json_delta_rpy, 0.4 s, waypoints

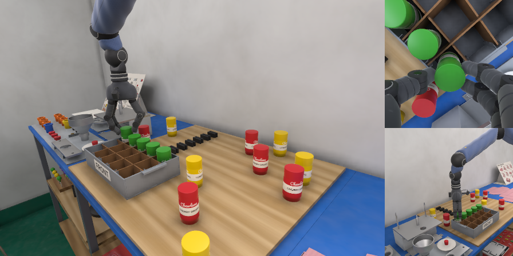R 591 220 119, -1 0 -100, -82 57 1, 36, tips 0 -30 176, 15 28 178, -15 28 178. Base. Camera 373 -635 388, 49 81 -32, 85 -53 -5

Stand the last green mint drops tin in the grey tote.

{"arm": {"position": {"x": -0.8, "y": -0.5, "z": -18.6}, "rotation": {"roll": 0.2, "pitch": -0.1, "yaw": 0.0}, "grip": 0.14, "thumb": {"thumb_x": 0.0, "thumb_y": 13.0, "thumb_z": -4.4}, "index": {"index_x": 0.0, "index_y": -11.6, "index_z": -3.0}, "middle": {"middle_x": 0.0, "middle_y": -10.8, "middle_z": -2.9}}}
